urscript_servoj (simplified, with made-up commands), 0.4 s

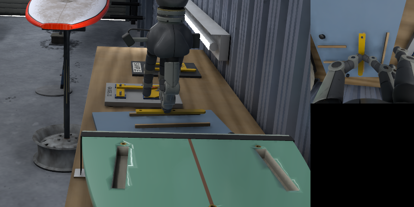R joints -31 46 -8 107 3 32 -90, 536 212 74, 0 -1 -100, -13 99 -1, 0, tips 0 -11 175, 30 96 176, 0 8 178, -30 97 175. Torso joints 872. Camera 467 -882 414, 4 95 -30, 100 -3 5
servoj([-0.5331, 0.7984, -0.1341, 1.8673, 0.0458, 0.5648, -1.5726])
rq_move(255)
set_thumb([0.000, -0.011, 0.175])
set_index([0.030, 0.096, 0.176])
set_middle([0.000, 0.008, 0.178])
set_ring([-0.030, 0.097, 0.175])
set_torso([0.872])

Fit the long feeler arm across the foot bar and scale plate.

servoj([-0.7246, 0.8417, -0.1689, 1.7785, 0.0816, 0.6303, -1.4253])
set_thumb([0.000, -0.005, 0.173])
set_index([0.030, 0.095, 0.177])
set_middle([0.000, -0.001, 0.173])
set_ring([-0.030, 0.095, 0.176])
set_torso([0.873])
